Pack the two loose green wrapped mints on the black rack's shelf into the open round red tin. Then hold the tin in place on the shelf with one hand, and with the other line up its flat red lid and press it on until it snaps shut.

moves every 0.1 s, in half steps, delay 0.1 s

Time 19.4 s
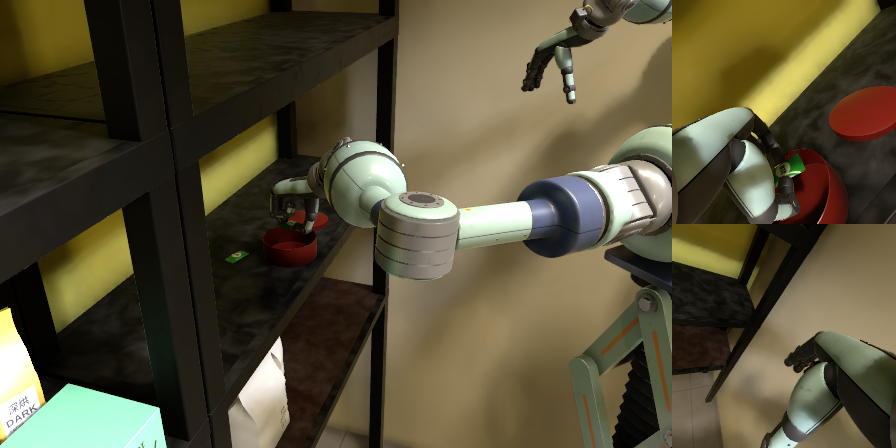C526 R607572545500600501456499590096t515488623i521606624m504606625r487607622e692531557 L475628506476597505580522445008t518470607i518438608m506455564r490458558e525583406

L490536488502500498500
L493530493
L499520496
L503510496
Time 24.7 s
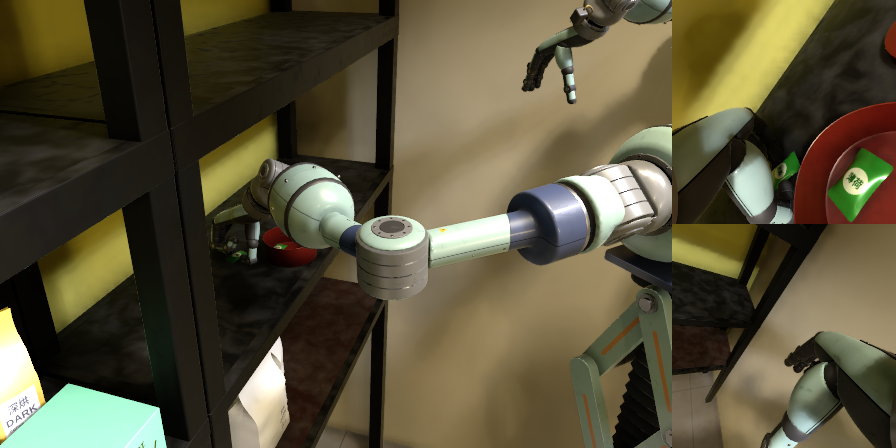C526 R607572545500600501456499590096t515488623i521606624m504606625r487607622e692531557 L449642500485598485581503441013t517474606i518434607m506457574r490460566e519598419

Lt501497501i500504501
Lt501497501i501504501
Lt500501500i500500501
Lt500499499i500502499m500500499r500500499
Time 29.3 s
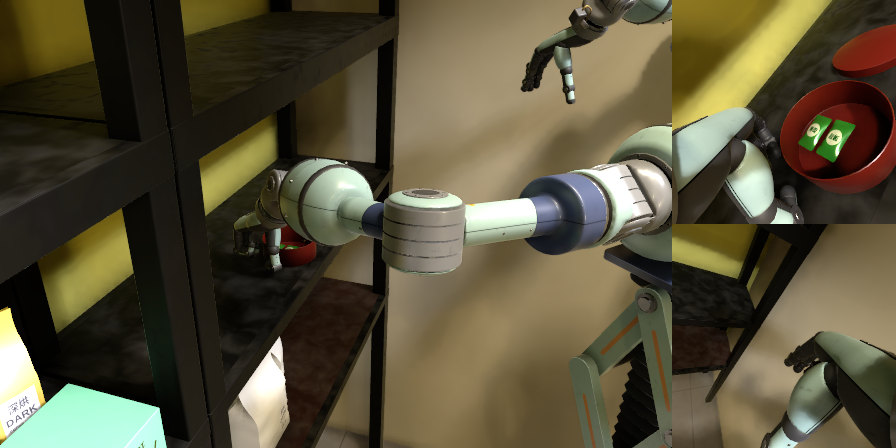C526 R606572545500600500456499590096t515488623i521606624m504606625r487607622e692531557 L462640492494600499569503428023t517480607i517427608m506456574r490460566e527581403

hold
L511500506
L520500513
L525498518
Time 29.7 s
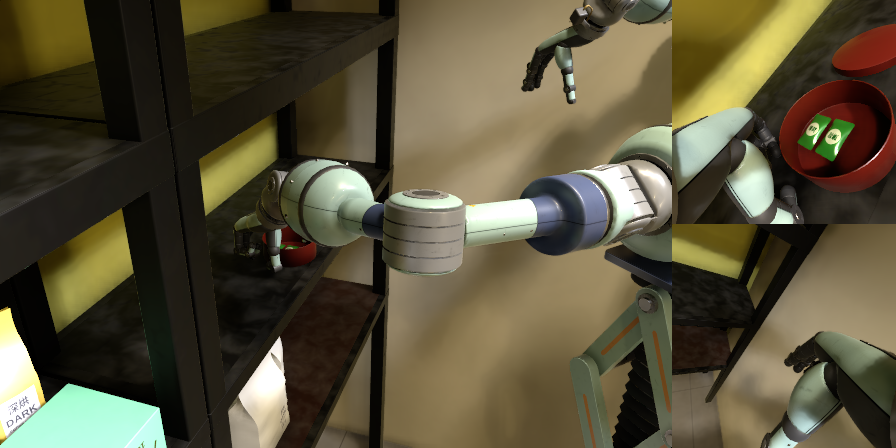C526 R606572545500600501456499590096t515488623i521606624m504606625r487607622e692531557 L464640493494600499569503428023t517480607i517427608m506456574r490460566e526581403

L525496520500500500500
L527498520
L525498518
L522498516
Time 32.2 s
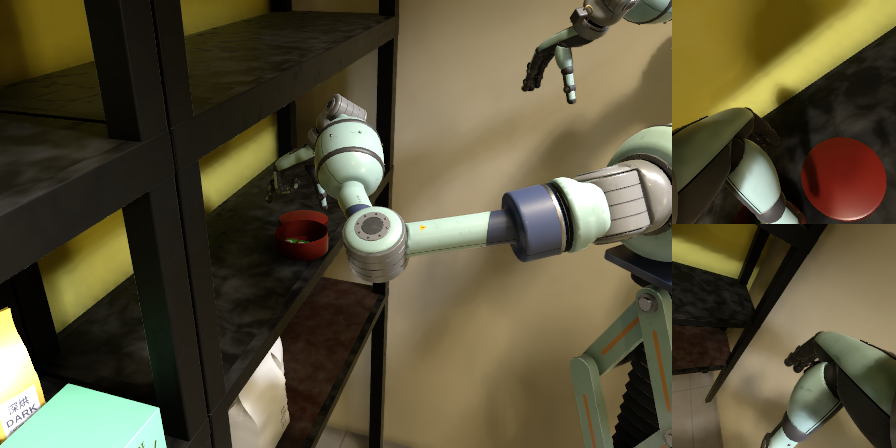C526 R606572545500600501456499590096t515488623i521606624m504606625r487607622e692531557 L479626533498600497598502481072t515512623i516394623m506456574r490460566e517610454

L511528532500488500500
L506516513
hold
hold
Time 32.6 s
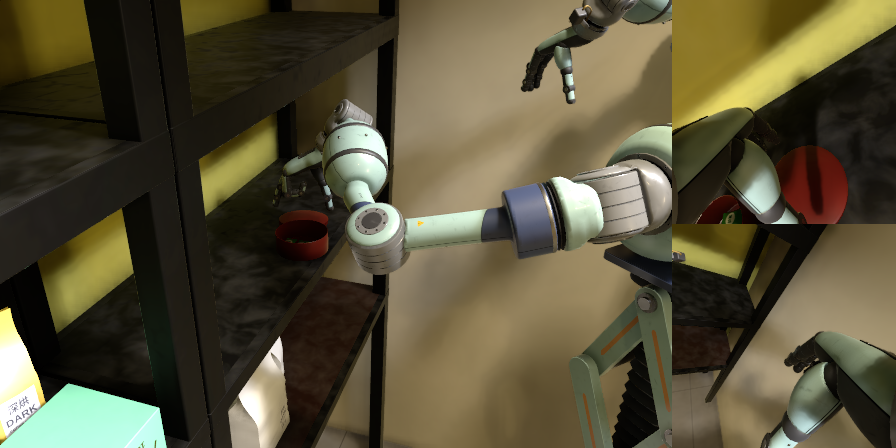C526 R606572545500600501456499590096t515488623i521606624m504606625r487607622e692531557 L480631540498600496599502489072t515512623i516394623m506456574r490460566e518612460

hold
hold
Li501500500m500500504
Li504500500m499495522
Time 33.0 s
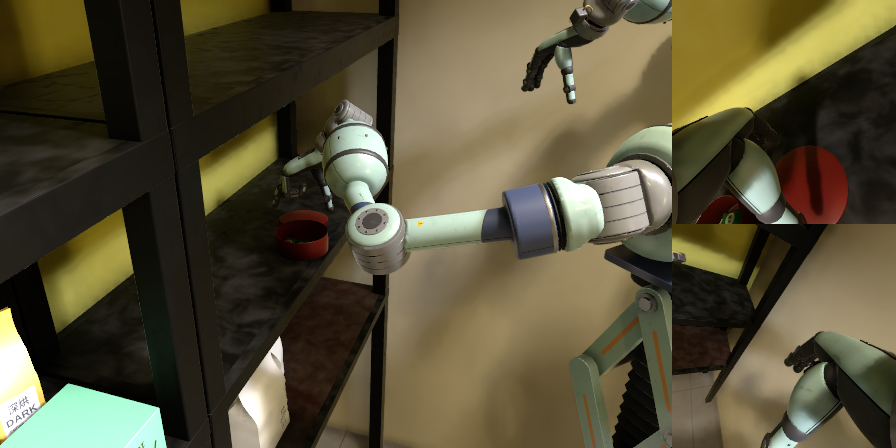C526 R606572545500600501456499590096t515488623i521606624m504606625r487607622e692531557 L480631540498600496599502489072t515512623i516394623m506456574r490460566e518612460

Li506500501m498472544
Li507500501m498448545
Lm500444528
Lm503466508
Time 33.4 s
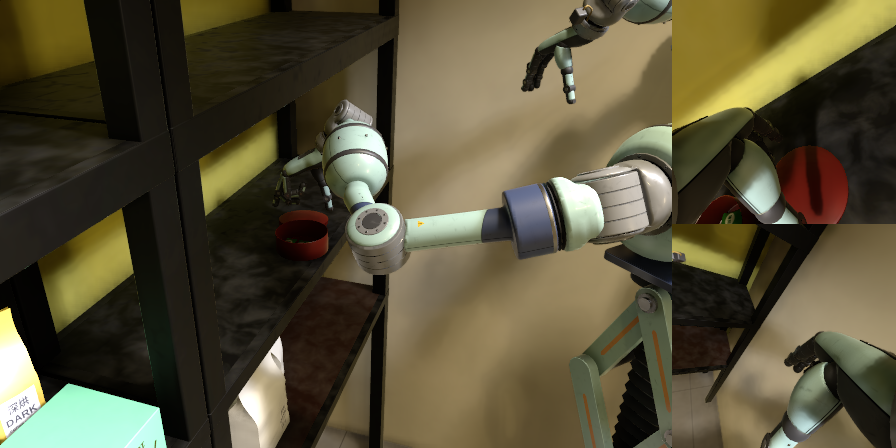C526 R606572545500600501456499590096t515488623i521606624m504606625r487607622e692531557 L480631540498600496599502489089t515512623i522394624m504421623r490460566e518612460

Lm502482500
hold
Lt500502500i498493497m498493500
Lt499507498m498492499
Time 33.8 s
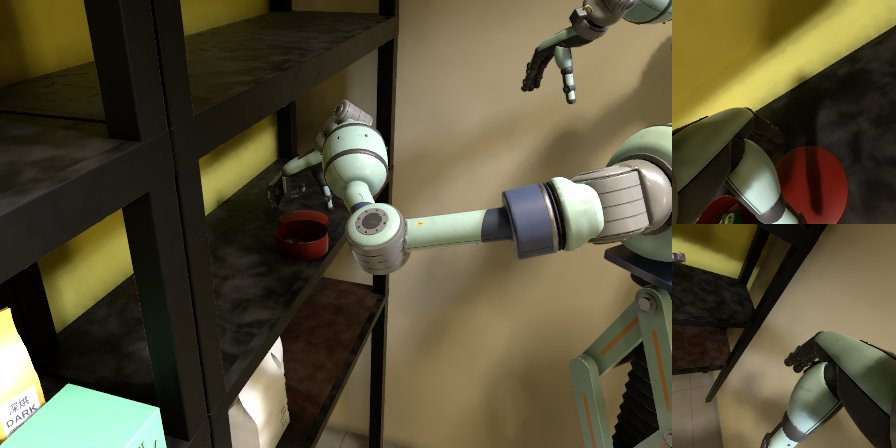C526 R606572545500600501456499590096t515488623i521606624m504606625r487607622e692531557 L480631540498600496599502489096t515512623i524394624m506394625r490460566e518612460

Lm498492499
hold
Lt500502499i500498499
hold
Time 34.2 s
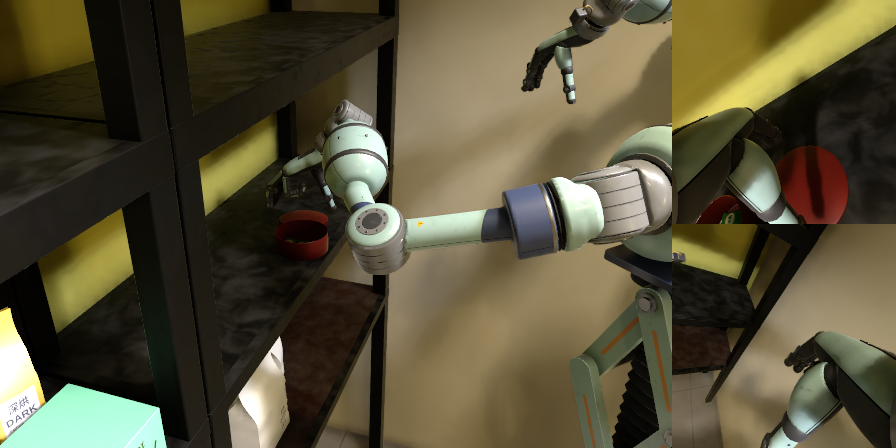C526 R606572545500600501456499590096t515488623i521606624m504606625r487607622e692531557 L480631540498600496599502489096t514520620i522389622m504386624r490460566e518612460

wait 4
L503500496
L502506498
L502510500
L502510502
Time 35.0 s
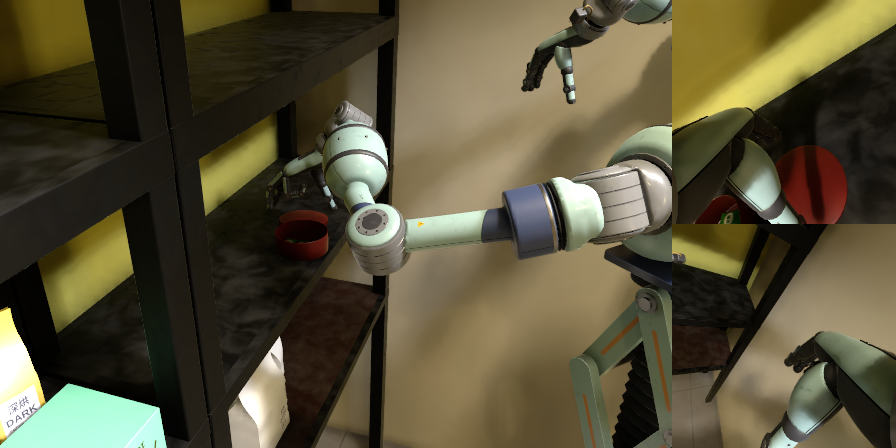C526 R606572545500600501456499590096t515488623i521606624m504606625r487607622e692531557 L480632540498600496599502489096t514520620i522389622m504386624r490460566e518612460

L502510502502498500500
L502510500
L502510500
L502510500
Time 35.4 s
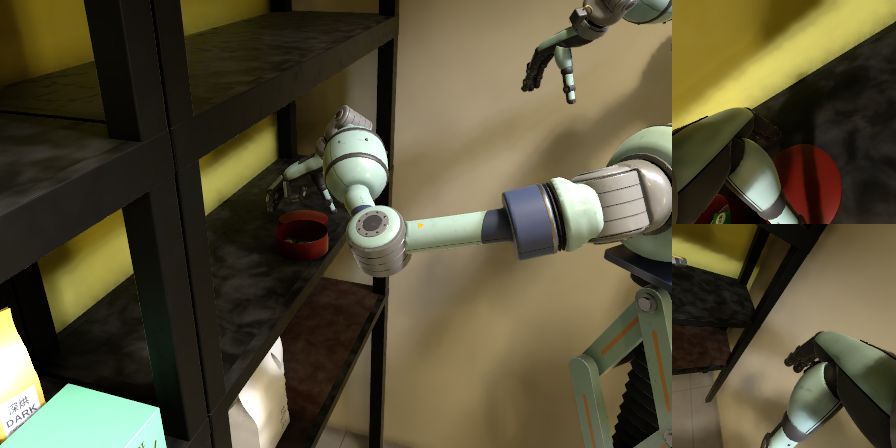C526 R606572545500600501456499590096t515488623i521606624m504606625r487607622e692531557 L480634541498600497599502490096t514520620i522389622m504386624r490460566e519613460

L502510500
L504510501
L504510501
L502510498
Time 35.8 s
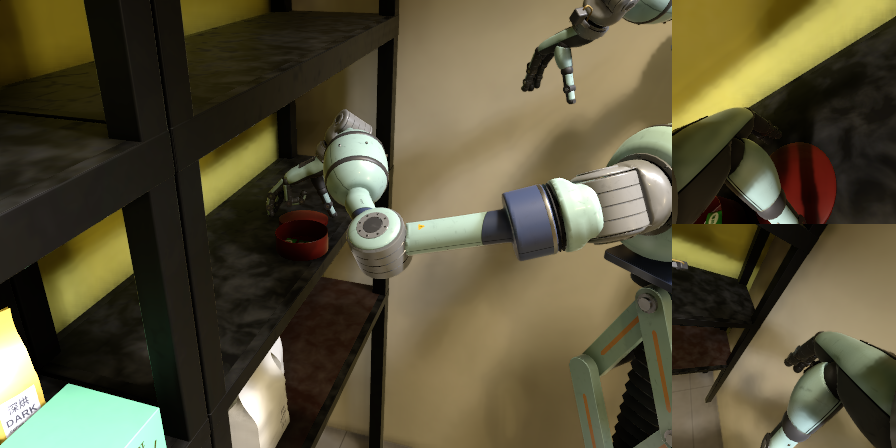C526 R606572545500600501456499590096t515488623i521606624m504606625r487607622e692531557 L480637542498600497599502490096t514520620i522389622m504386624r490460566e519614460

L501510496
L501508496
L503508496
L503508496
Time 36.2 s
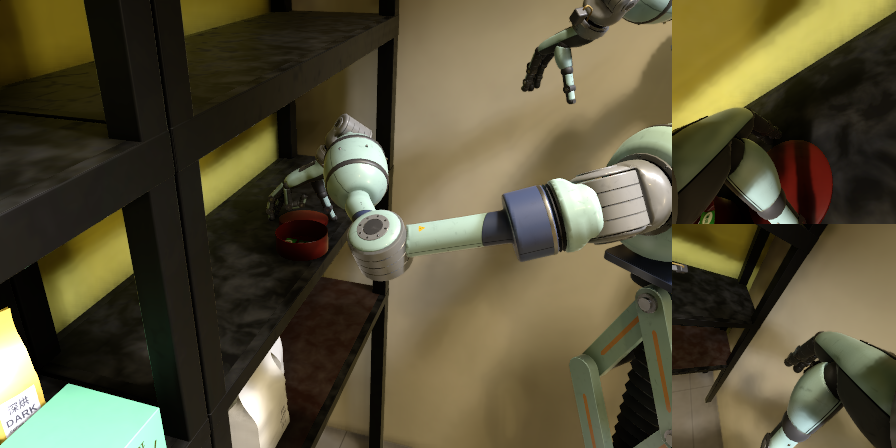C526 R606572545500600501456499590096t515488623i521606624m504606625r487607622e692531557 L480639542498600497599502490096t514520620i522389622m504386624r490460566e519615460

L503508496
R502500498 L503498496
Lm501500500
hold
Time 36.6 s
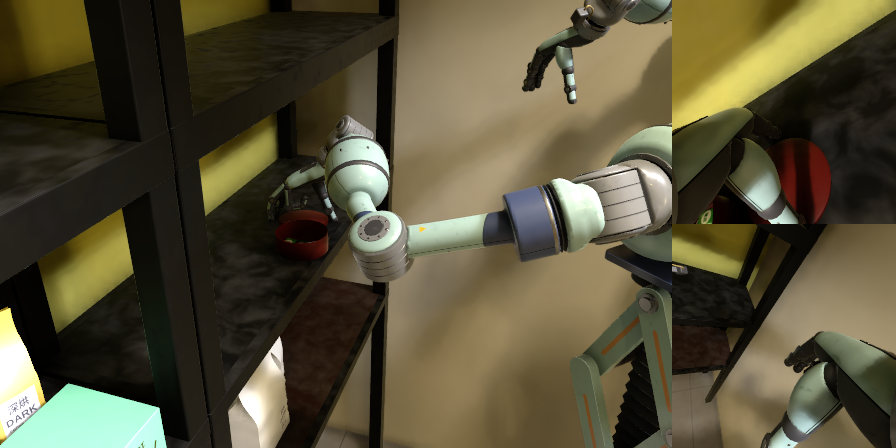C526 R607572545500600501456499590096t515488623i521606624m504606625r487607622e693531558 L480639542497600497599502490096t514520620i522389622m504385624r490460566e519615460

hold
hold
Lm499501500
Lm499500500
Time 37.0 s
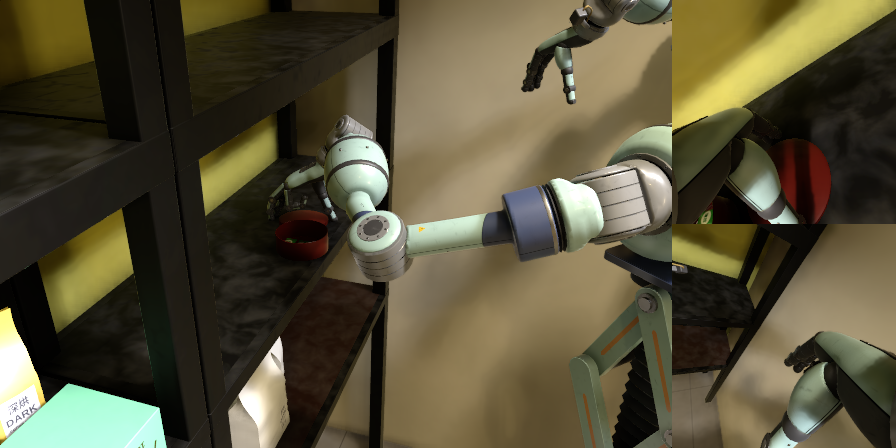C526 R607572545500600501456499590096t515488623i521606624m504606625r487607622e693531558 L480639542498600497599502490096t514520620i522389622m504385624r490460566e519615460

L500500498
hold
L501500496
Lm501500500
hold
Lm501501501
hold
Ri501507497m500509499r500495500 Lm501502501
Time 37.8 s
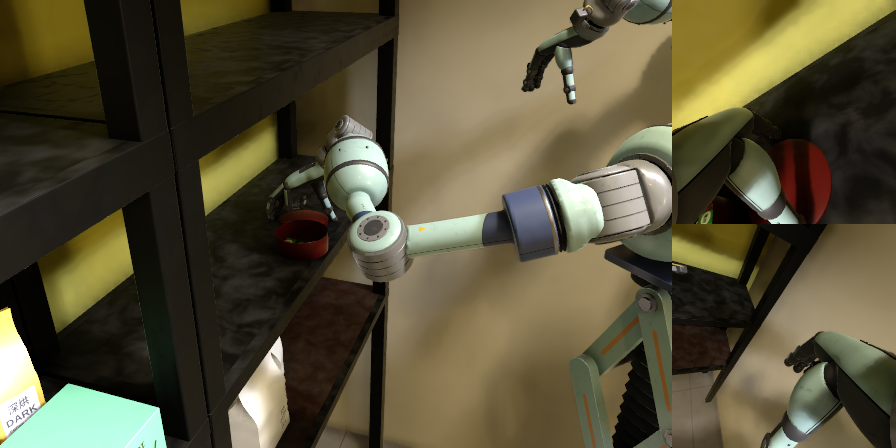C526 R607572545500600501456499590096t515488623i521606624m504606625r487607622e693531558 L480639542497600497599502490096t514520620i522389622m504385624r490460566e519615460

Ri502507497m500517495
Ri503507497m500517495 Lm500502500
Ri502507497m500514495 Lm499502500
Ri501507497m500509497
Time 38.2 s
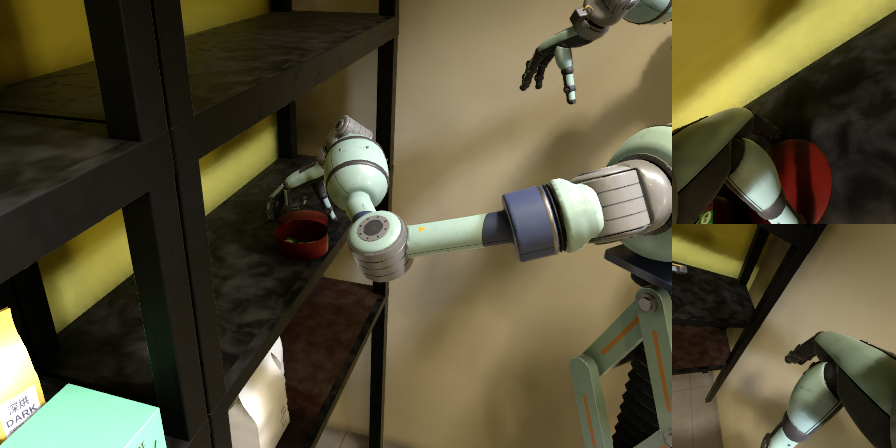C526 R607572545500600501456499590096t515488623i524611622m504625620r488602622e693531558 L480639542497600497599502490096t514520620i522389622m504385624r490460566e519615460

Ri501507497m500507498
Ri501506496m500506498 Lm499501500
Ri501506496
Ri501507495 Lm499500500
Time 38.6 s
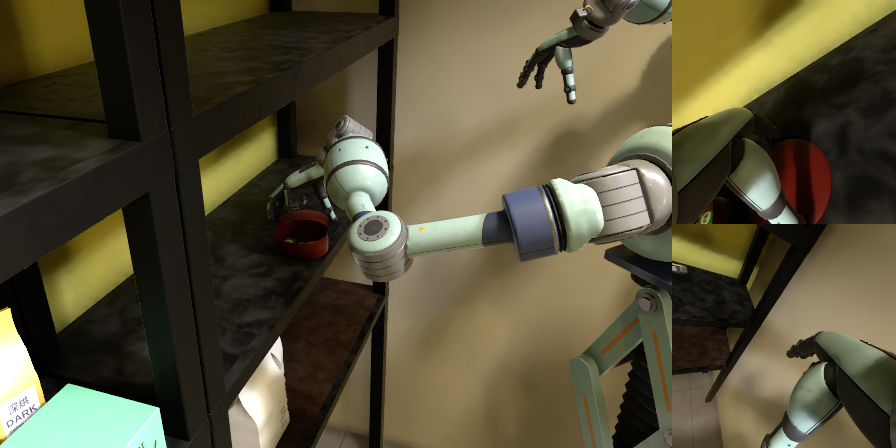C526 R607572545500600501456499590096t515488623i525619617m504633618r488602622e693531558 L480639542497600497599502490096t514520620i522389622m504386624r490460566e519615460

Ri501510493
Ri501511492 Lm500499501
Ri501511491 Lm501499501
Ri501511491 Lm502499501
